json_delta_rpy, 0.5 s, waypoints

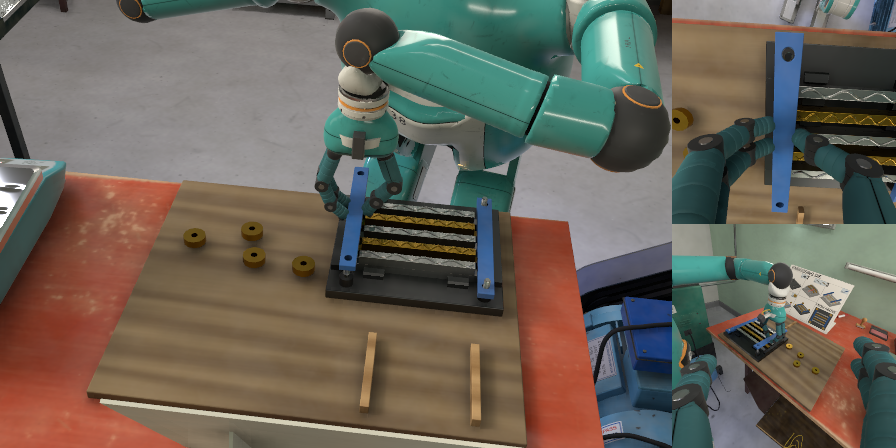R 247 -266 317, 63 71 -32, 78 -58 23, 126, tips 0 -75 146, 12 74 147, -12 74 147. L 444 1 76, -1 -1 -100, -27 96 -1, 14, tips 0 16 144, 12 -15 145, -12 -15 146. Base. Camera 1238 272 725, -73 -27 -63, -38 93 3

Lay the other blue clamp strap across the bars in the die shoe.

{"right": {"position": {"x": -0.1, "y": 0.0, "z": 0.0}}, "left": {"position": {"x": -0.8, "y": -0.9, "z": -5.0}, "rotation": {"roll": 0.9, "pitch": -3.1, "yaw": -0.6}, "grip": 0.00, "thumb": {"thumb_x": 0.0, "thumb_y": -22.0, "thumb_z": -10.9}, "index": {"index_x": 0.0, "index_y": 17.1, "index_z": -7.1}, "middle": {"middle_x": 0.0, "middle_y": 19.0, "middle_z": -9.0}}, "base": {"forward": -0.5, "left": 0.1, "turn_left": 0.0}}
